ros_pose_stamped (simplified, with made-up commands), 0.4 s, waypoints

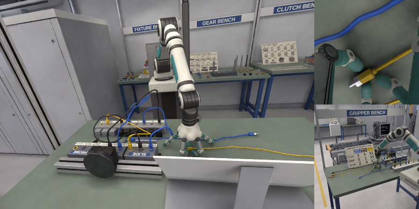R 635 134 -1, 0 0 -100, 100 6 0, 29, tips 0 -23 132, 111 -36 131, 13 18 132, -13 18 132, -113 -37 129. Base. Camera 1152 87 473, -90 -14 -41, -10 99 -11
pose: {position: {x: 0.6345, y: 0.1340, z: -0.0005}, orientation: {x: -0.686, y: -0.728, z: 0.001, w: 0.001}}
gripper: {position: 0.0291}
thumb: {thumb_x: 0.0000, thumb_y: -0.0227, thumb_z: 0.1321}
index: {index_x: 0.1106, index_y: -0.0356, index_z: 0.1314}
middle: {middle_x: 0.0130, middle_y: 0.0181, middle_z: 0.1322}
ring: {ring_x: -0.0134, ring_y: 0.0183, ring_z: 0.1324}
little: {little_x: -0.1133, little_y: -0.0367, little_z: 0.1288}
base: {forward: 0.0000, left: 0.0000, turn_left: 0.000}

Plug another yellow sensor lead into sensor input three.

pose: {position: {x: 0.6345, y: 0.1340, z: -0.0005}, orientation: {x: -0.689, y: -0.725, z: 0.002, w: 0.001}}
gripper: {position: 0.0189}
thumb: {thumb_x: 0.0000, thumb_y: -0.0178, thumb_z: 0.1321}
index: {index_x: 0.1130, index_y: -0.0367, index_z: 0.1294}
middle: {middle_x: 0.0110, middle_y: 0.0141, middle_z: 0.1322}
ring: {ring_x: -0.0104, ring_y: 0.0143, ring_z: 0.1324}
little: {little_x: -0.1136, little_y: -0.0370, little_z: 0.1288}
base: {forward: 0.0000, left: 0.0001, turn_left: 0.001}
